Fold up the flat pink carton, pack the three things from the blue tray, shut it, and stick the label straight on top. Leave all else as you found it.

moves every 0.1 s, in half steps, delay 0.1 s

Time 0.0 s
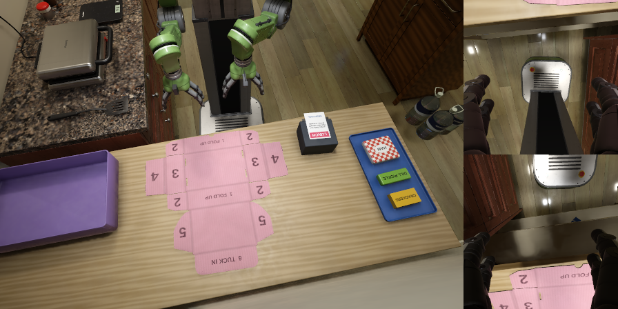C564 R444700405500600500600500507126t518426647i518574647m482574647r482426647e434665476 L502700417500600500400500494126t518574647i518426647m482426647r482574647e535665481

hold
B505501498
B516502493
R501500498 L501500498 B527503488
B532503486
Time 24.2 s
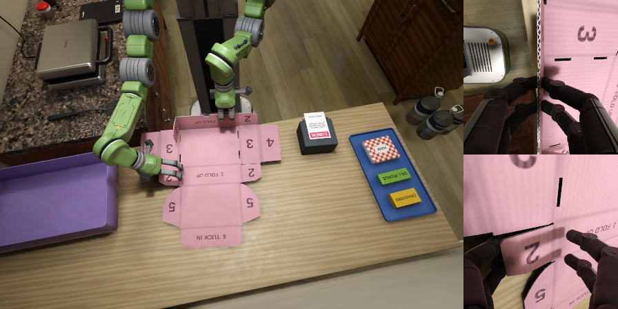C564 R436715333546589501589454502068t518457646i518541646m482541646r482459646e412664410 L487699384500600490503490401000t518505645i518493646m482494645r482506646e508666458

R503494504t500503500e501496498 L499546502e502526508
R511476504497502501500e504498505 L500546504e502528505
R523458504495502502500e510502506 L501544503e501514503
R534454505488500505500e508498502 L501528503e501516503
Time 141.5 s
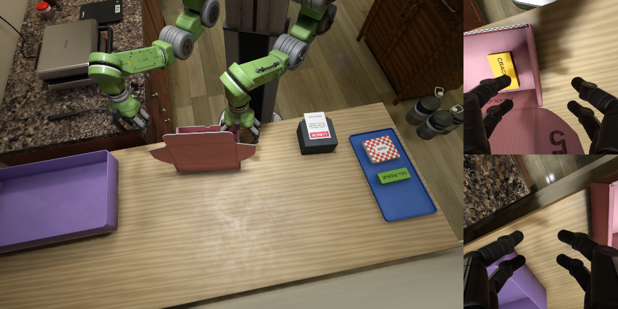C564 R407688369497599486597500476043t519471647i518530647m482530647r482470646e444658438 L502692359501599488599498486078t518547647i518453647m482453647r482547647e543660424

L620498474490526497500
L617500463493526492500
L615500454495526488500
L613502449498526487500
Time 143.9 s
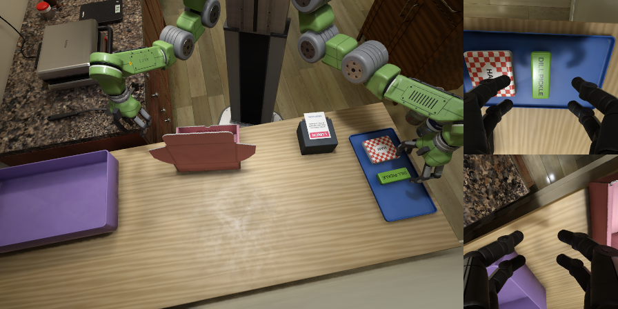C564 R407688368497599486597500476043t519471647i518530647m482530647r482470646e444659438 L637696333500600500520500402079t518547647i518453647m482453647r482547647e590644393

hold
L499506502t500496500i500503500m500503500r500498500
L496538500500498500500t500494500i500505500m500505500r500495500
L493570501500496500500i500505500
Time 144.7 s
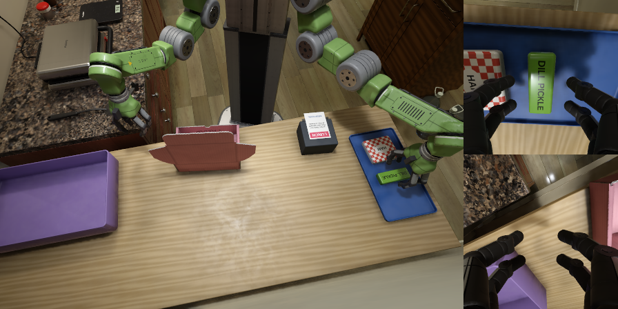C564 R407688368497599486597500476043t519471647i518530647m482530647r482470646e444659438 L636714332499600501521501402063t518539647i518460647m482460647r482540647e590655394

L499526502t500495500i500505500m500505500r500495500
Lt500495500i500505500m500505500r500495500
Lt500495500i500505500m500505500r500495500
Lt500495500i500505500m500505500r500495500
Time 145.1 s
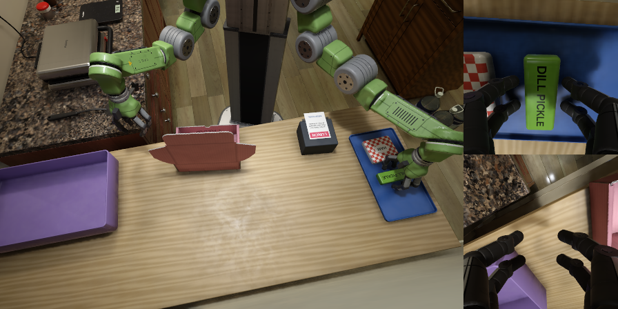C564 R407688368497599486597500476043t519471647i518530647m482530647r482470646e444659438 L636719332500600500521500402053t518534647i518465647m482465647r482535647e589656394

L498498503t500495500i500505500m500505500r500495500
Lt500495500i500505500m500505500r500495500
Lt500495500i500505500m500505500r500494500
Lt500495500i500505500m500505500r500494500
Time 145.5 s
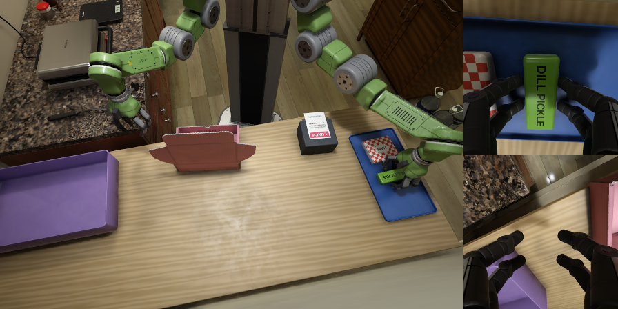C564 R407688368497599486597500476043t519471647i518530647m482530647r482470646e444659438 L636719332500600500521500402042t518528647i518470647m482470647r482530647e589657394

Lt501500500i500500499m500501500r500494500
Lt500497499i500504499m500504499r500496499
Lt500493498i500510497m500510497r500491497
L499494502t500490497i500515497m500515496r500487496
L499480502t500490497i500515496m500515496r500487496
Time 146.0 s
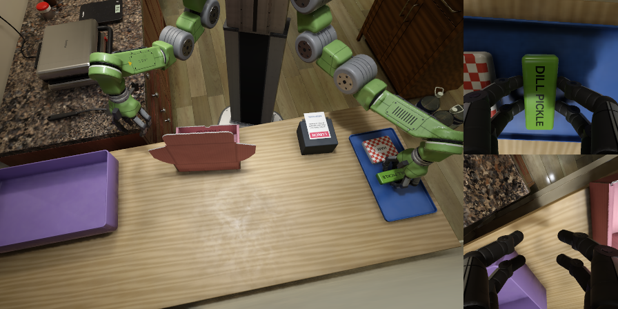C564 R407688368497599486597500476043t519471647i518530647m482530647r482470646e444659438 L636719332500600500521500402038t518526647i518472646m482472647r482526647e589657394

L499460502
L498436503r500487496
L498418503
L499410502
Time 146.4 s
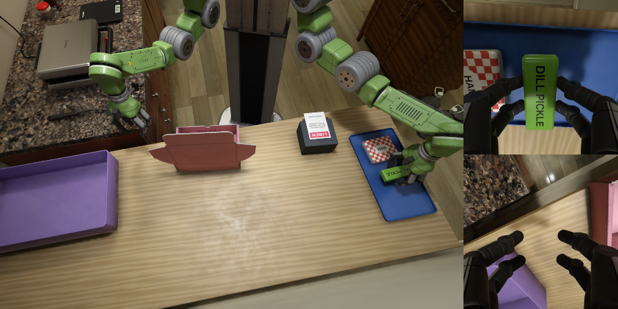C564 R407688368497599486597500476043t519471647i518530647m482530647r482470646e444659438 L636709332500600500521500402037t518525646i518472646m482473646r482526647e589653394

L499414502
L499444502
hold
L499496502
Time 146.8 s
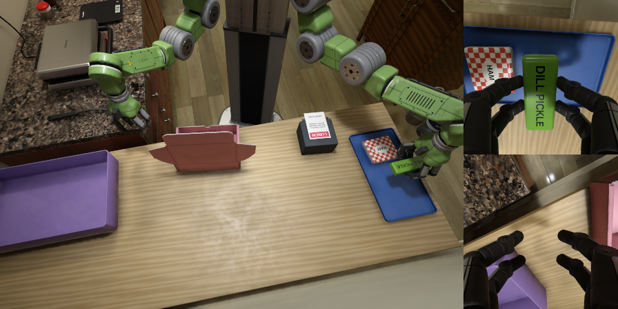C564 R407688368497599486597500476043t519471647i518530647m482530647r482470646e444659438 L636695332500600500521500402037t518525646i518472646m482473646r482526647e590645393

hold
hold
hold
L495496504
L494496506
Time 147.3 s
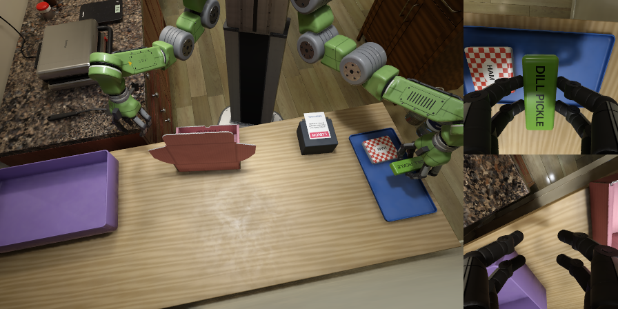C564 R407688368497599486597500476043t519471647i518530647m482530647r482470646e444659438 L636695332500600500521500402037t518525646i518472646m482473646r482526647e590645393

L495496504
hold
hold
L447496500493484501500
L397494500487468502500
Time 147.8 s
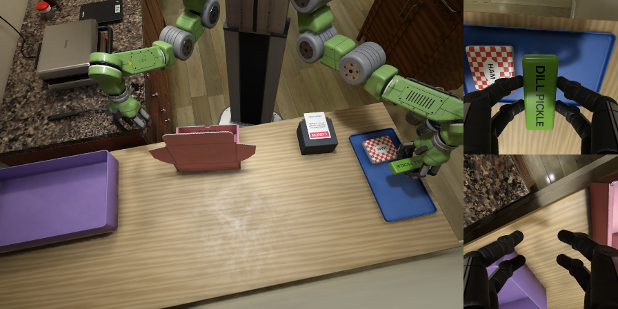C564 R407688368497599486597500476043t519471647i518530647m482530647r482470646e444659438 L635695333500600500521500402037t518525646i518472646m482473646r482526647e590645393

L374492500486462501500
L375492498486462501500
L375494498485462503500
L377494498485462503500
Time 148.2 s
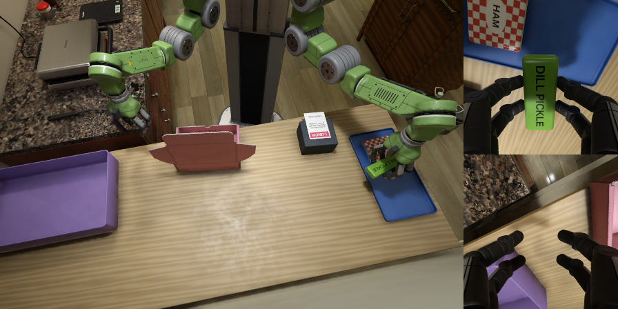C564 R407688368497599486597500476043t519471647i518530647m482530647r482470646e444659438 L612694331501599490545490411037t518525646i518472646m482473646r482526646e575655402

L379496503486462504500
L378496509488462505500
L378496521491464509500
L381496532494466510500
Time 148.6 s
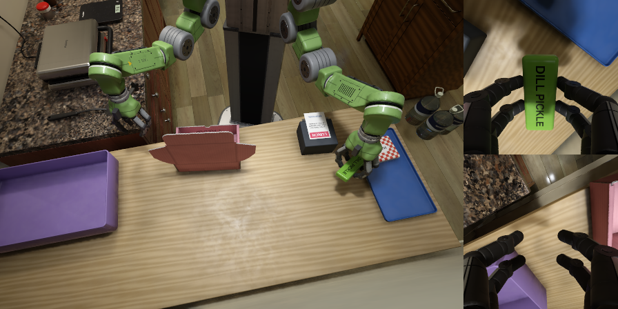C564 R407688368497599486597500476043t519471647i518530647m482530647r482470646e444659438 L582693332504598479570482431037t518525646i518472646m482473646r482526646e561665414

L386498544499468513500
L388500552501470514500
L391500556503472515500
L392498558503472515500e483504546
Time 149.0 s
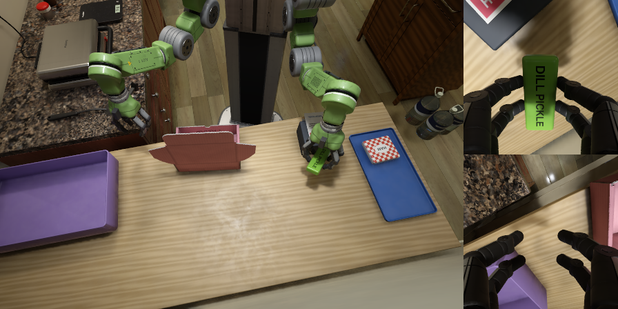C564 R407688368497599486597500476043t519471647i518530647m482530647r482470646e444659438 L558693341501597478586488450037t518525646i518472646m482473646r482526646e555669424

L393498559502472517500
L393500559502472517500
L393502557505472516500
L390500553506474515500e491506516
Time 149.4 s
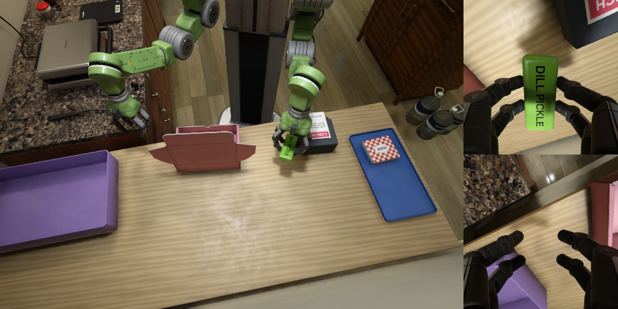C564 R407688368497599486597500476043t519471647i518530647m482530647r482470646e444658438 L537693352495597478594497467037t518525646i518472646m482473646r482526646e553671431

L388500545505476512500e488496505
L384502536507478508500e478494486
L380504522510482506500e462492465
L377504511512484502500
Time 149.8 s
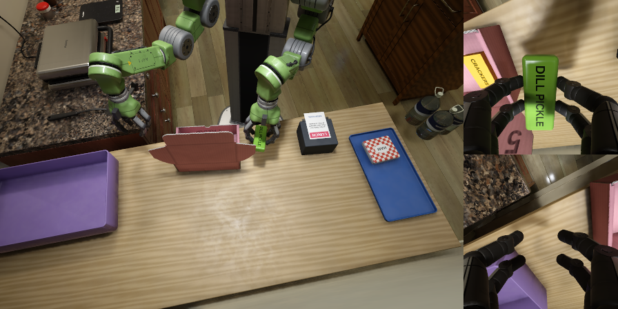C564 R407688368497599486597500476043t519471647i518530647m482530647r482470646e444658438 L513693361492598480599505484037t518525646i518472646m482473646r482526646e550671431

L375504501513488498500
L377504495514490496500
L378504493514490496500
L378504493513490498500
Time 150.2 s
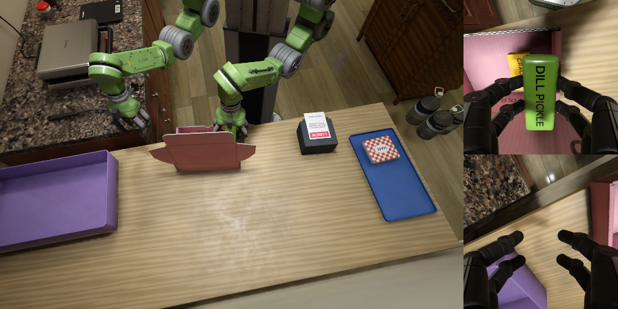C564 R407688368497599486597500476043t519471647i518530647m482530647r482470646e444658438 L487695361496599489600504495037t518525646i518472646m482473646r482526646e536667419

L378504493513490498500
L385502493511490497500
L429498497507494499500
hold
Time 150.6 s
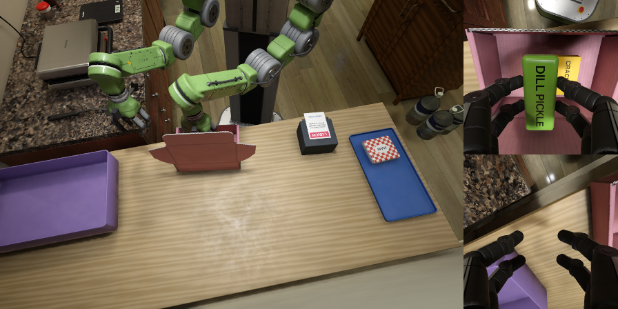C564 R407688368497599486597500476043t519471647i518530647m482530647r482470646e444658438 L459696360501600500600499503037t518525646i518472646m482473646r482526646e514660406

Le509460505
hold
hold
L500498500
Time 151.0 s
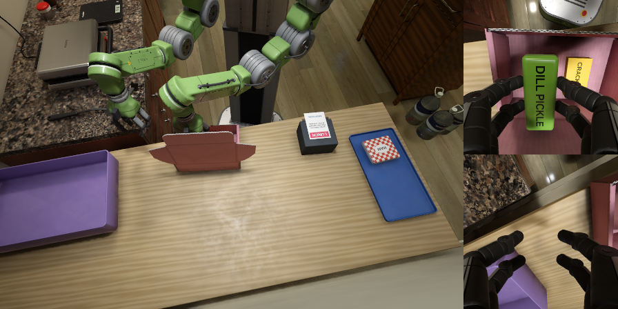C564 R407688369497599486597500476043t519471647i518530647m482530647r482470646e444658438 L458696360500600500600500504037t518525646i518472646m482473646r482526646e514660406

L498514499
L500544500e503522504
L503566502e509526508
L503570504
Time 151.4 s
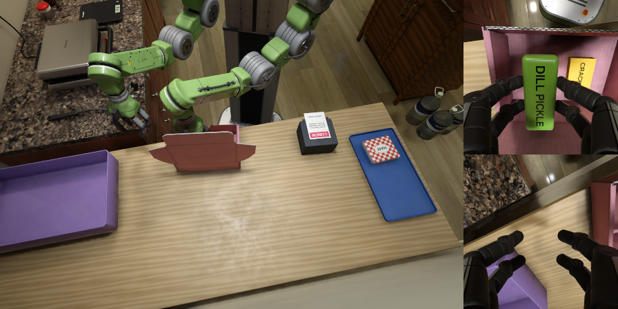C564 R406689368497599486597500476043t519471647i518530647m482530647r482470646e444658438 L458700359500600500600500503037t518525646i518472646m482473646r482526646e514663406

L501562503
L501554503
L502542501
L502528501
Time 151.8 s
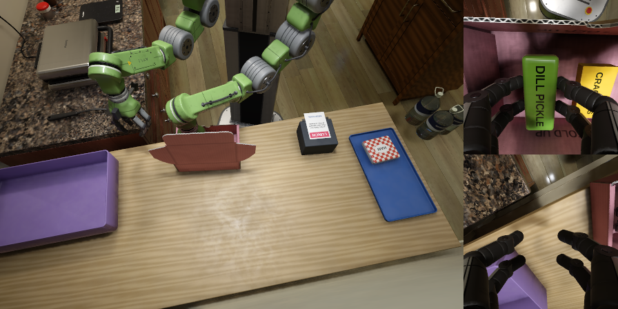C564 R407688368497599486597500476043t519471647i518530647m482530647r482470646e444658438 L458715360500600500600500504037t518525646i518472646m482473646r482526646e516669408

L502516501
hold
hold
hold
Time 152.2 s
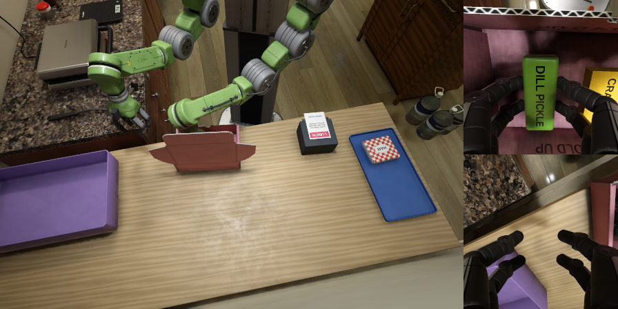C564 R407688368497599486597500476043t519471647i518530647m482530647r482470646e444658438 L457719360500600500600500503037t518525646i518472646m482473646r482526646e516672408

hold
hold
L505498498
L507498499
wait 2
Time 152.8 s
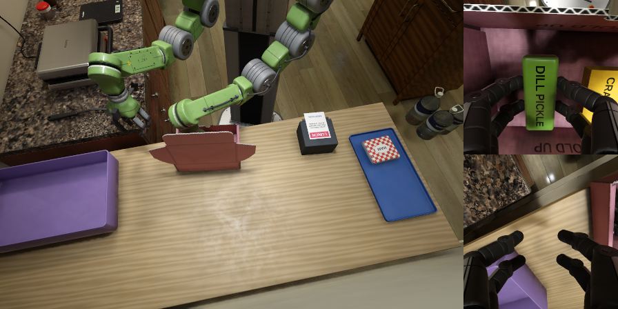C564 R407688368497599486597500476043t519471647i518530647m482530647r482470646e444658438 L458719359500600500600500503037t518525646i518472646m482473646r482526646e517672408

hold
Lt500494498i501508498m501509498r501492498
L502490501t500499500i500501500m500502500r500499500
L502460501t500501500i500499500m500499500r500501500
L502428501t500501500i500499500m500498500r500501500
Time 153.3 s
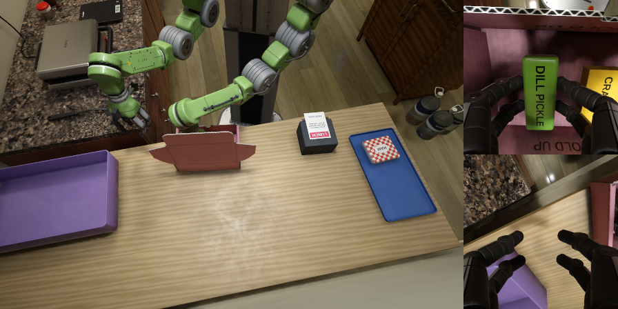C564 R407688368497599486597500476043t519471647i518530647m482530647r482470646e444658438 L458718359500600500600500504039t518526647i518471646m482472647r482527647e516672408

L503412502t500502500i500498500m500498500r500502500
L508412502t500502500i500498500m500498500r500502500
L530424501497504501500t500508500i500493500m500493500r500507500
L559438501493508501500t500513500i500488500m500488500r500512500
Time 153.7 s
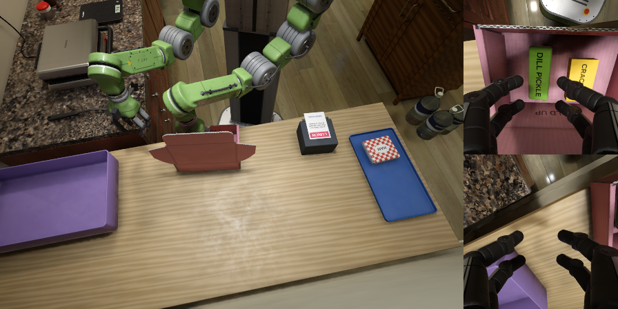C564 R407688368497599486597500476043t519471647i518530647m482530647r482470646e444658438 L459700359499600499600501503044t518529647i518469647m482470647r482529647e515663407

L590462503490512501500t500517500i500483500m500484500r500517500
L611484503489514503500t500518500i500481500m500482500r500519500
L623496502486516504500t500518500i500481500m500481500r500519500
L623498502487516502500t500518500i500481500m500481500r500519500
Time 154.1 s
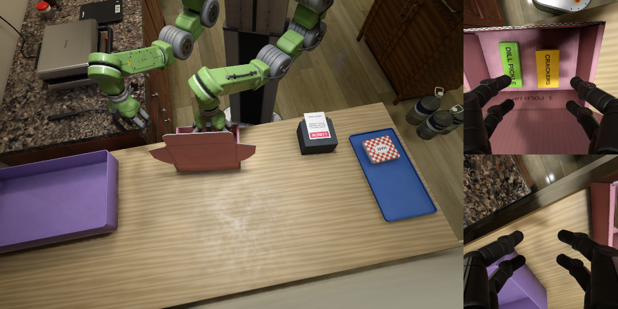C564 R407688368497599486597500476043t519471647i518530647m482530647r482470646e444658438 L482693359495599490600504492088t518551647i518448647m482449647r482550647e533664416

L621498501487516502500t500517500i500481500m500481500r500519500e578510557
L621498497487518502500t500514500i500484499m500483499r500518499e572510556
L619500489487518499500
L618502477489520496500t500508499
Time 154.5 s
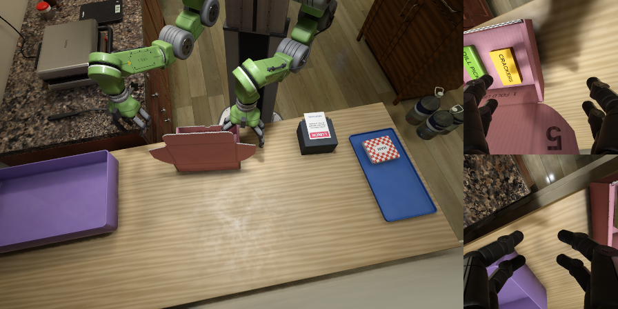C564 R407688368497599486597500476043t519471647i518530647m482530647r482470646e444658438 L504692359491598483598506481125t518569647i518428647m482429647r482571647e545666426

L613500462492522493500t500504500i500499500
L605502449494522490500e515502490
L601504435493522487500e503504470
L595506429494524485500e505498459
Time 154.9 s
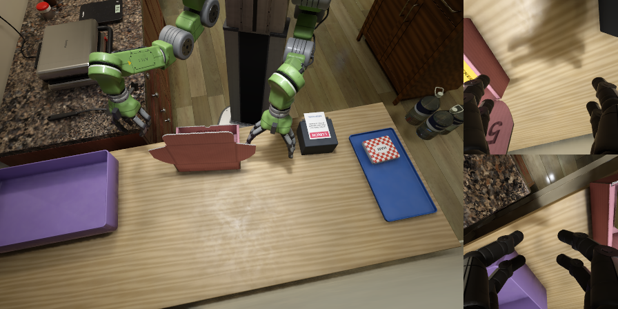C564 R407688368497599486597500476043t519471647i518530647m482530647r482470646e444658438 L527692349492597478594500465126t518575647i518426646m482426646r482574646e551667429

L597506433497526485500e508492457
L603504443497526485500
L609504460497526485500
L616504478497526485500e520498484
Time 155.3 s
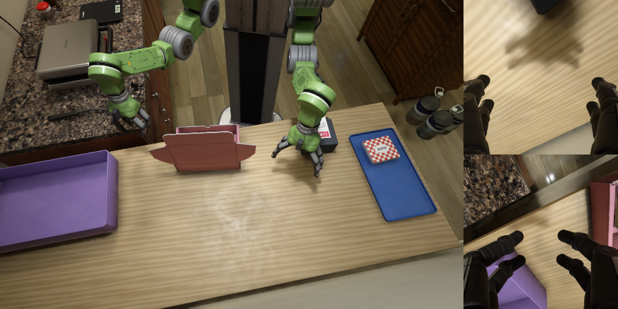C564 R407688368497599486597500476043t519471647i518530647m482530647r482470646e444658438 L548693336497597478585490448126t518574647i518426646m482426646r482574646e553666420

L618504498499524486500e522502494
L618504511500524484500e522500501
L617504520502524485500e522502506
L617504524502524485500e524502502
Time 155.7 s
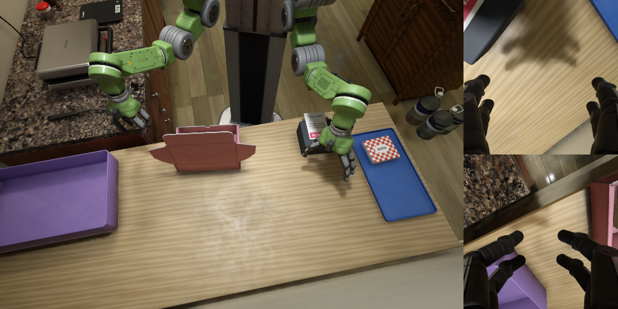C564 R407688368497599486597500476043t519471647i518530647m482530647r482470646e444658438 L573694336503597478572482433126t518574647i518426646m482426646r482574646e558665419

L615504528505526487500e526500499
L615504532506528490500e529496493
L614504539510528494500e534494489
L611504544514530496500
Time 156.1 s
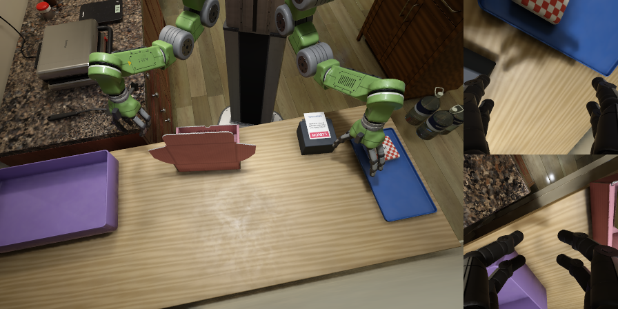C564 R407688368497599486597500476043t519471647i518530647m482530647r482470646e444658438 L598695342506598480556480420126t518574647i518426646m482426646r482574646e564665418

L608504549517534498500
L602504555520534502500e547470481
L603502558521534503500
L596502554520534502500
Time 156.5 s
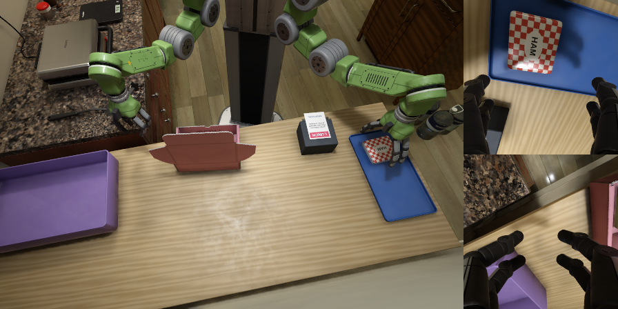C564 R407688368497599486597500476043t519471647i518530647m482530647r482470646e444658438 L621696353501600492535492407126t518574647i518426646m482426646r482574646e573660415

L558500535513522501500
L519498515
hold
hold
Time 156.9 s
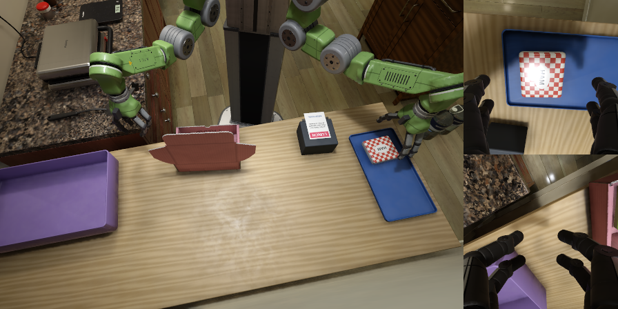C564 R407688368497599486597500476043t519471647i518530647m482530647r482470646e444658438 L632696360500600500522500403126t518574647i518426646m482426646r482574646e580654413

L497498501
hold
L500520500t500495499i500506500m500506500r500494500
L498556499
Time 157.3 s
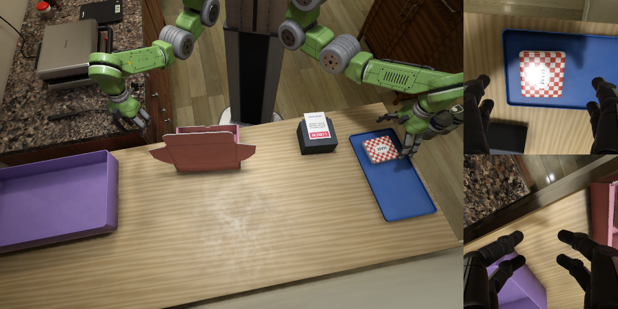C564 R407688368497599486597500476043t519471647i518530647m482530647r482470646e444658438 L631696359500600500522500403126t518574647i518426646m482426646r482574646e580654413

L497576498t500496500i500505500m500505500r500495500
L496574500t500496500i500505500m500505500r500495500
L496566500t500496500i500505500m500505500r500495500
L497556501i500505500m500505500r500495500
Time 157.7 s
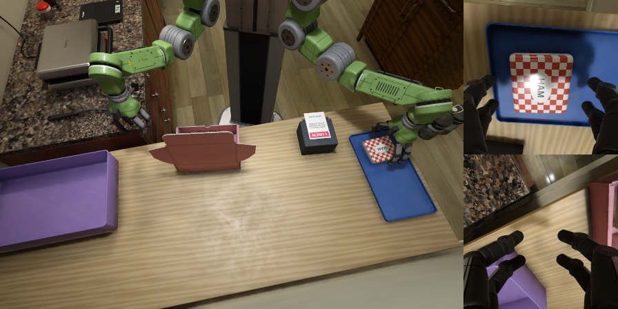C564 R407688368497599486597500476043t519471647i518530647m482530647r482470646e444658438 L631714359500600501523501403115t518567647i518435647m482435647r482565647e579664414

L499538502497498501500t500497500i500505500m500505500r500495500
Lt500497500i500505500m500505500r500495500
L500502504498500499500t500496500i500505500m500505500r500495500
Lt500496500i500505500m500505500r500495500
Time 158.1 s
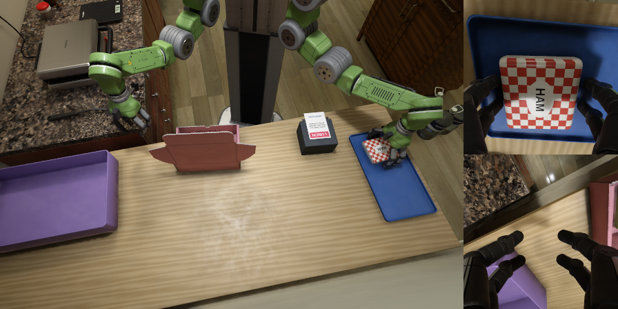C564 R407688368497599486597500476043t519471647i518530647m482530647r482470646e444658438 L631719359500600500523500403105t518562647i518441647m482441647r482559647e579667414

L499498502t500496500i500505500m500505500r500495500
Lt500496500i500505500m500505500r500495500
Lt500496500i500505500m500505500r500495500
Lt500496500i500505500m500505500r500495500
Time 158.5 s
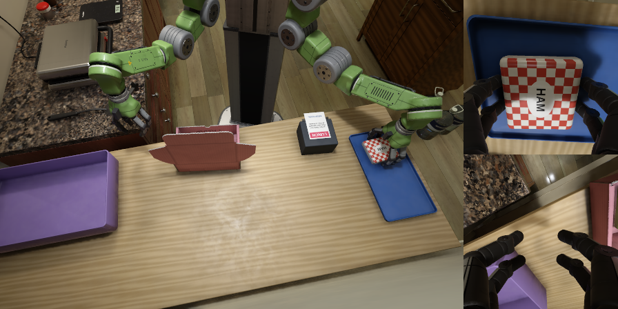C564 R407688368497599486597500476043t519471647i518530647m482530647r482470646e444658438 L631719359500600500523500403097t518558647i518445646m482445647r482555647e579667414

Lt500496500i500500501m500500501r500500501
Lt500496500i500499500m500499500r500500501
Lt500498500
Lt500498500i500507500m500507500r500493500
Lt500494501i500514501m500513501r500488500
Lr500488500
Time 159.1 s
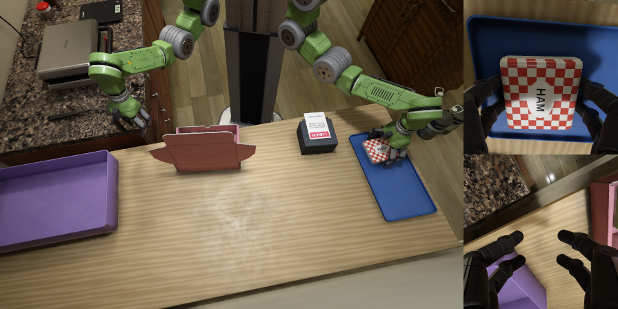C564 R407688368497599486597500476043t519471647i518530647m482530647r482470646e444658438 L631719359500600500523500403092t518554646i518446646m482446647r482554647e579667414

hold
Lt500493500i500510500m500510500
L499490502m500509500r500488500
L499472502
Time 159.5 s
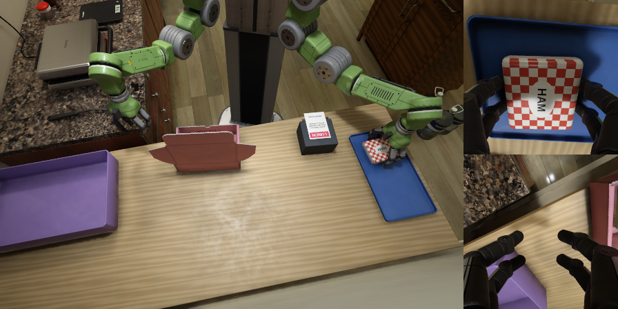C564 R407688368497599486597500476043t519471647i518530647m482530647r482470646e444658438 L631718359500600500523500403088t518553647i518449647m482449647r482553647e579667414

L499448502
L501426503
L501412503
L499406502
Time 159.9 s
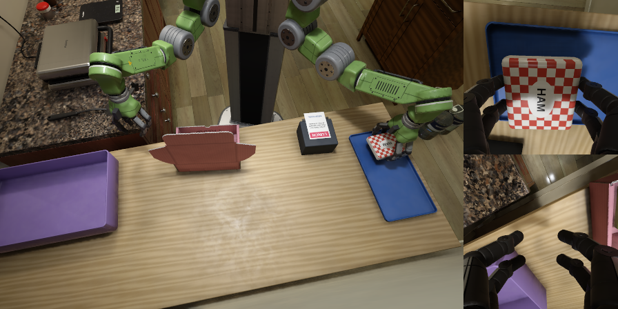C564 R407688368497599486597500476043t519471647i518530647m482530647r482470646e444658438 L631707359500600499523499403088t518553647i518449647m482449647r482552647e579663414

L499426502
L499462502
hold
hold
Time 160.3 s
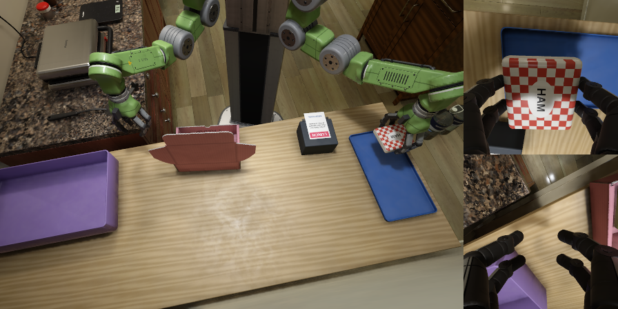C564 R407688368497599486597500476043t519471647i518530647m482530647r482470646e444658438 L631695359500600499523499403088t518553647i518449647m482449647r482552647e580654413

hold
L498498503
L490498501500498500500
L452496487495486502500
L407494473488474500500
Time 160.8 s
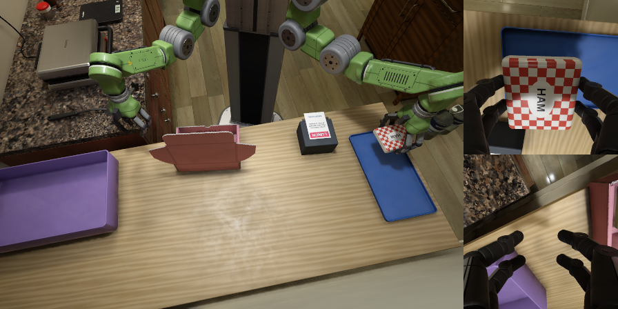C564 R407688368497599486597500476043t519471647i518530647m482530647r482470646e444658438 L630695358500600500523500403088t518553647i518449647m482449647r482552647e580654413

L385492468484468500500
L382492468484466500500
L383494467485466503500
L383496467485466503500
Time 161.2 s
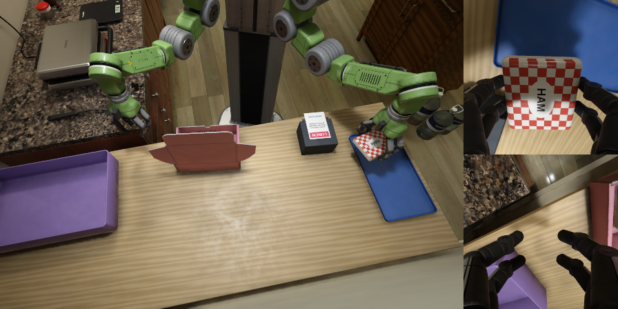C564 R407688368497599486597500476043t519471647i518530647m482530647r482470646e444658438 L606694350502599488547489412088t518553647i518449647m482449647r482552647e567664418

L383496471486466504500
L384496478488466505500e465524517
L381494491491468509500e467514523
L379496503494468510500e472506526
